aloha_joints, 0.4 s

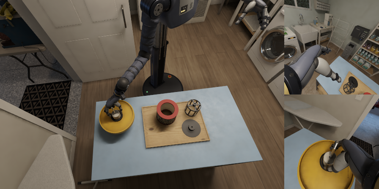R joints -2 9 63 95 -11 -61 60, 261 -700 971, 38 -16 -91, -36 -93 1, 62, tips 15 8 125, 24 85 126, 6 85 125, -10 41 66, -22 39 60. L joints 77 45 -59 140 43 -91 126, 480 72 1380, 39 -65 -65, -88 -47 -5, 96, tips 15 12 123, 21 -106 124, 4 -106 125, -13 -107 122, -28 -104 102. Torso joints 921. Base. Camera 702 -729 1863, -43 25 -87, 60 80 -6
[1.346, 0.792, -1.027, 2.446, 0.743, -1.582, 2.203, 1.00, 0.015, 0.012, 0.123, 0.021, -0.106, 0.124, 0.004, -0.106, 0.125, -0.013, -0.107, 0.122, -0.028, -0.104, 0.102, -0.031, 0.157, 1.101, 1.652, -0.184, -1.063, 1.046, 0.65, 0.015, 0.008, 0.125, 0.024, 0.085, 0.126, 0.006, 0.085, 0.125, -0.010, 0.041, 0.066, -0.022, 0.039, 0.060, 0.921, 0.000, 0.000, 0.000]

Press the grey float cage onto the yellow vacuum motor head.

[1.346, 0.793, -1.027, 2.444, 0.744, -1.581, 2.202, 1.00, 0.015, 0.012, 0.123, 0.021, -0.106, 0.124, 0.004, -0.106, 0.125, -0.013, -0.107, 0.122, -0.028, -0.104, 0.102, -0.099, 0.255, 1.105, 1.863, 0.010, -1.294, 0.889, 0.65, 0.015, 0.008, 0.125, 0.023, 0.085, 0.126, 0.006, 0.084, 0.125, -0.010, 0.041, 0.066, -0.021, 0.039, 0.059, 0.921, 0.000, 0.000, -0.001]
